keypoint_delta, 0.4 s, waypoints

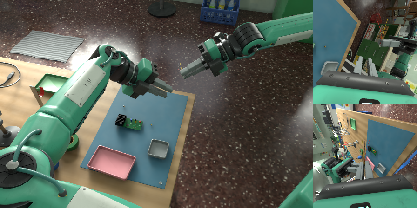R 89 544 599, -85 50 -16, 49 87 9, 5. L 26 557 534, 78 62 9, 61 -79 7, 16. Camera 722, 0 76 66, 100 0 0

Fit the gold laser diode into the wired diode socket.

R501500501503504500498495499 L519501499417589476395560481
